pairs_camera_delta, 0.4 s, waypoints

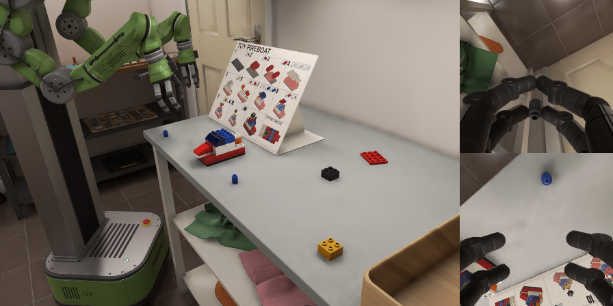R -178 -155 1147, 32 86 40, 6 -44 90, 58, tips 18 -37 138, 18 37 137, -18 37 137, -18 -37 137. L -160 -303 1539, 19 88 43, 2 -44 90, 0, tips 18 6 146, 18 -7 146, -18 -15 146, -18 13 146. Base. Camera 469, -7 -90 -44

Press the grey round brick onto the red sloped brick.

R: position x=-1 y=+1 z=-1 rotation rx=+0.2 ry=+0.0 rz=-0.1 grip=-1 thumb thumb_x=+0 thumb_y=+1 thumb_z=-1 index index_x=+0 index_y=+0 index_z=+0 middle middle_x=+0 middle_y=+0 middle_z=+0 ring ring_x=+0 ring_y=+0 ring_z=+0 | L: position x=-1 y=+0 z=-2 rotation rx=+0.2 ry=+0.0 rz=-0.1 thumb thumb_x=+0 thumb_y=-1 thumb_z=-1 index index_x=+0 index_y=+3 index_z=-2 middle middle_x=+0 middle_y=+5 middle_z=-2 ring ring_x=+0 ring_y=-5 ring_z=-2 | base forward=+4 left=-103 turn_left=+13.8
